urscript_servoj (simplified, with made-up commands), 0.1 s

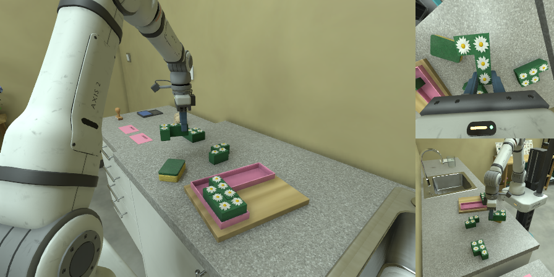R joints -30 29 90 0 61 65, 556 282 124, 0 0 -100, 59 81 0, 29. Torso joints 504. Camera 55 -289 401, 68 61 -40, 67 -75 -1
servoj([-0.5164, 0.5076, 1.5718, 0.0006, 1.0587, 1.1415])
rq_move(189)
set_torso([0.504])

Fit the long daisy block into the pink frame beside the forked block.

servoj([-0.4444, 0.4197, 1.7129, 0.0012, 1.0057, 1.0081])
rq_move(198)
